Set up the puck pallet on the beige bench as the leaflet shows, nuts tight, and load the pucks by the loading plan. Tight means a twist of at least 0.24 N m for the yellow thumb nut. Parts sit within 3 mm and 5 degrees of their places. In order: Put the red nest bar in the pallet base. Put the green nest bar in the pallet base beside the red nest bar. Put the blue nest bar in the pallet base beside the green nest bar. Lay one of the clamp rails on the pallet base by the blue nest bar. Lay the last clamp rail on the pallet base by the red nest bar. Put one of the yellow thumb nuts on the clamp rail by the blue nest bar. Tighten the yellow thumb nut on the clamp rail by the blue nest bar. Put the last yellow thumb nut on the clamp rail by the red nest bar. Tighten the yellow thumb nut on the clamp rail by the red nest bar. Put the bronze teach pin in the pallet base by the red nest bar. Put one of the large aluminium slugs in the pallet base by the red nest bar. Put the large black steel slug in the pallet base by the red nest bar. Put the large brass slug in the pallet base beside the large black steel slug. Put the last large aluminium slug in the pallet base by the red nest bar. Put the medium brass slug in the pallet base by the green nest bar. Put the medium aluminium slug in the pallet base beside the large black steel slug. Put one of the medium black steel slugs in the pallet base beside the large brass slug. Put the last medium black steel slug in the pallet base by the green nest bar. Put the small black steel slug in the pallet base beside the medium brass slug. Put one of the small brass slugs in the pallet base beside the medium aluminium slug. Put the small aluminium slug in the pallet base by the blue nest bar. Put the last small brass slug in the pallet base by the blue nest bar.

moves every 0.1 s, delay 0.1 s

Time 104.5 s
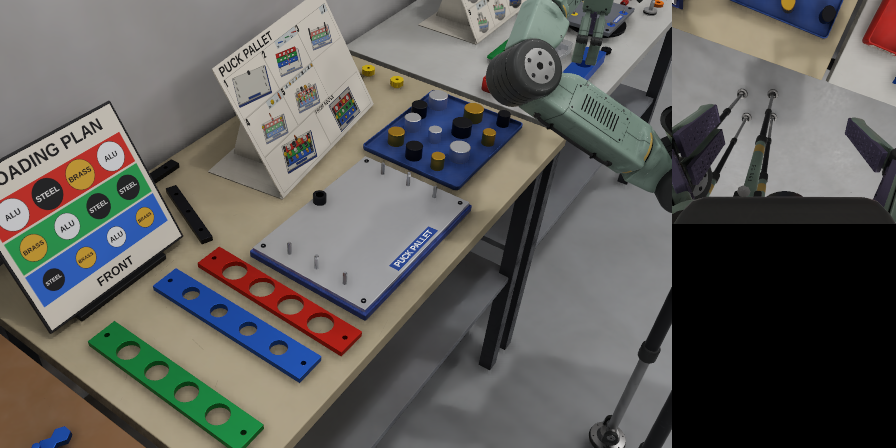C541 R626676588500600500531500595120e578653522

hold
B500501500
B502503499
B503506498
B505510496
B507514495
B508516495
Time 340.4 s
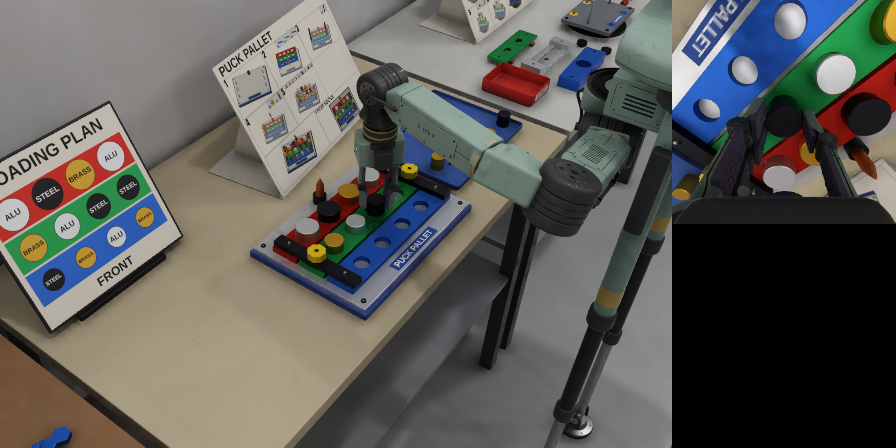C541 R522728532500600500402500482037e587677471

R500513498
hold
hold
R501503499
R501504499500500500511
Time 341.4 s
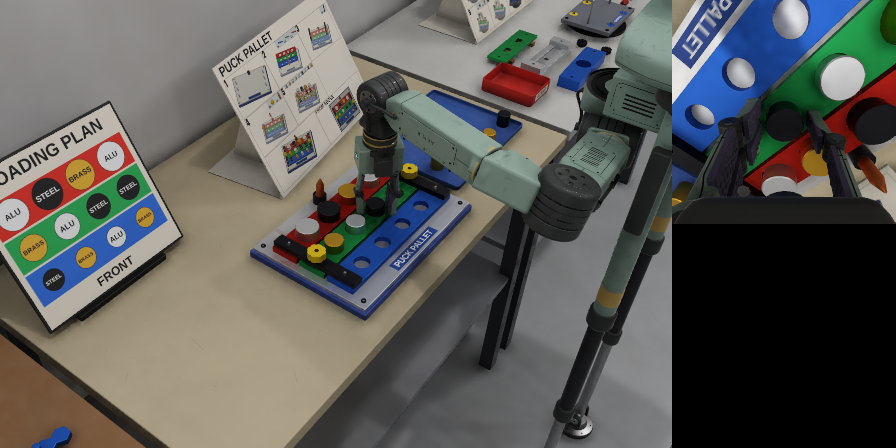C541 R522731532500600500402500482048e588679470

R500481502500501500504
R504477514500505500500
R509477527500511500500
R512486539499516500500
R514495544499518500500
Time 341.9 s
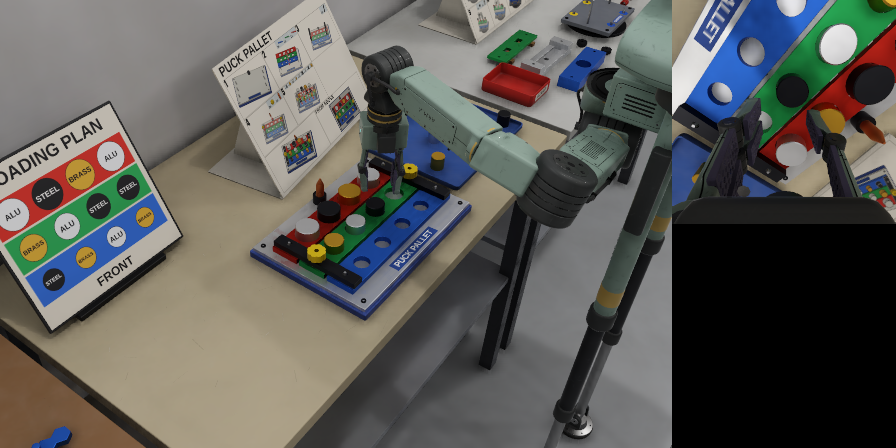C541 R525721542500600500400500497048e583674475

R514499547500519499500
R514500546501519499500
R515500547501519500500
R515501547500519500500
R514500547500519500500
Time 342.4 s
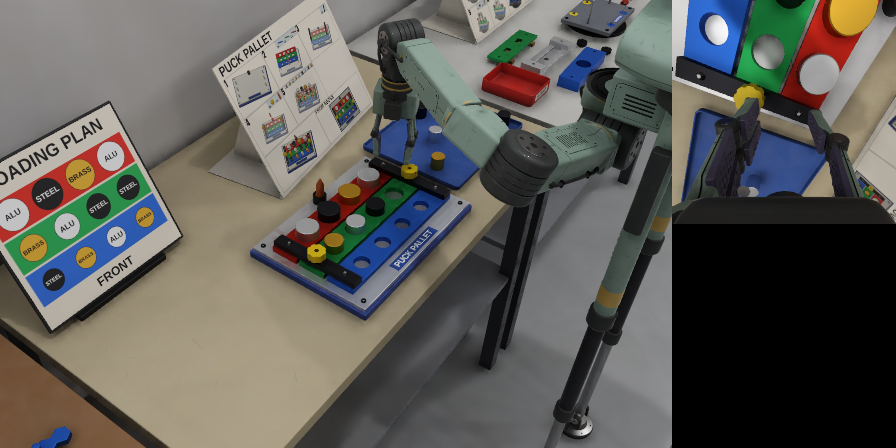C541 R533721568500600499405500532052e570672486

R515500547501519500500
R515500547501519500500
R514500546501519500500
R514500547500519500500
R514500546500518500500
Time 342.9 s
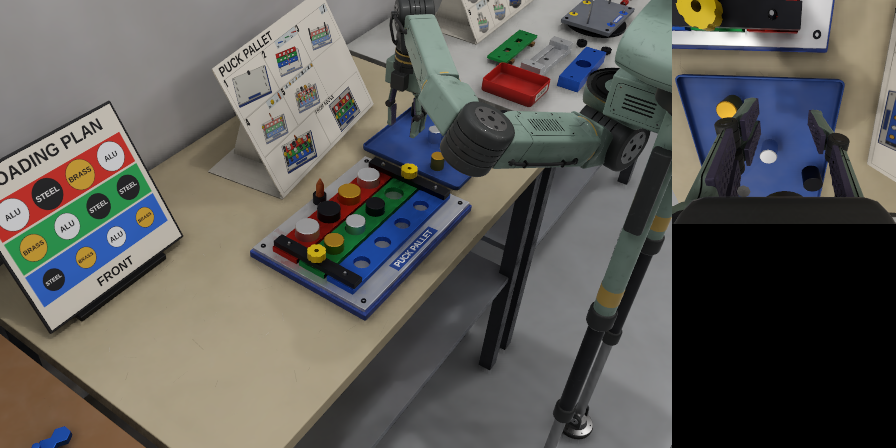C541 R541721596500600499425501566052e557672505

R515500548501519500500
R515500547501519500500
R515501547501519500500
R514501546501519500500
R513503543500518500500
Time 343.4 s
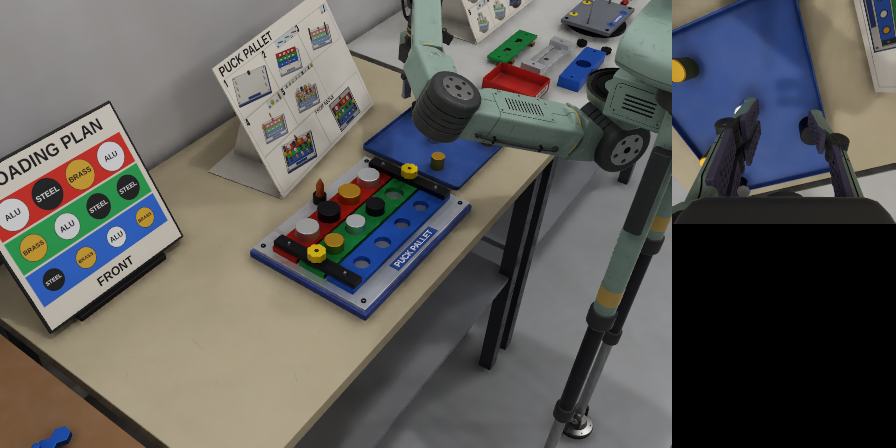C541 R549721621500600500453500588052e548672529

R512507538500515500500
R508512526501510500500
R504514513501505500500
R501510504501502500500
hold
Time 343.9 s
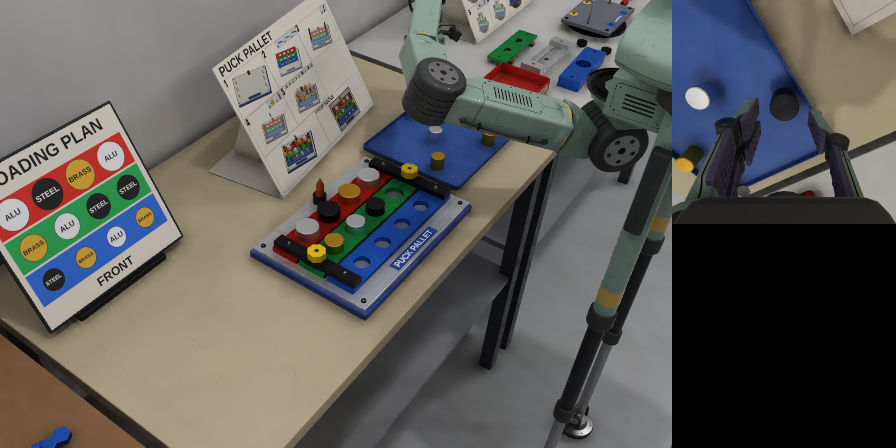C541 R552727631500600499465501594052e545675542

hold
hold
R500507500
R500514500
R500518500
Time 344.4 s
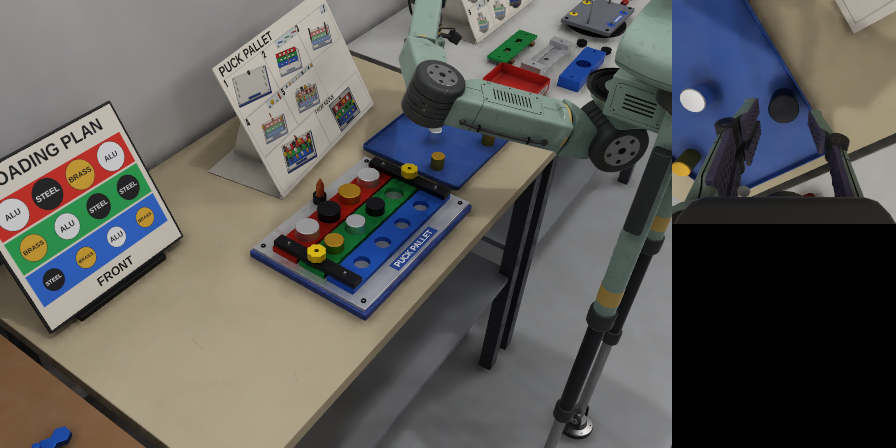C541 R552730631500600500466500594052e545676541

R500518500
R500515500
R500510500
R500506499
hold
